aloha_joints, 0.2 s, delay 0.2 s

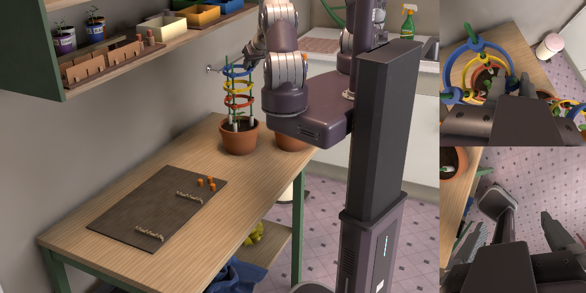R joints 72 -7 25 132 0 29 -36, 130 -406 401, 0 0 -100, -58 -82 0, 94. L joints -43 46 6 89 85 -14 -70, 535 -178 373, 62 -25 -74, -37 -93 -1, 27. Torso joints 925. Base. Camera -712 1148 977, 65 -59 -47, -69 -72 -6
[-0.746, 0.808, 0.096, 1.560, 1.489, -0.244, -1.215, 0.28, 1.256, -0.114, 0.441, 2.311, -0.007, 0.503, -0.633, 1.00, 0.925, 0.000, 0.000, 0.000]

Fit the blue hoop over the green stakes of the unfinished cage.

[-0.746, 0.810, 0.094, 1.560, 1.493, -0.244, -1.219, 0.44, 1.256, -0.114, 0.441, 2.311, -0.007, 0.503, -0.633, 1.00, 0.925, 0.000, 0.000, -0.001]
